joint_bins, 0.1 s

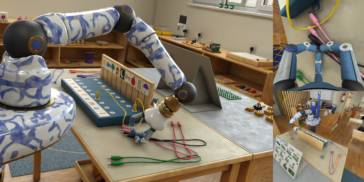R joints -1 74 -46 90 63 85 -6, 429 -113 748, -24 55 -80, 33 -73 -60, 11, tips 0 -14 132, 13 5 131, -12 7 132. Torso joints 526. Base. Camera -364 -764 1244, 73 62 -30, 67 -73 12

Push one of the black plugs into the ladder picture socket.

128 128 128 128 128 128 128 8 128 129 128 127 128 128 129 127 128 128 128 128 128
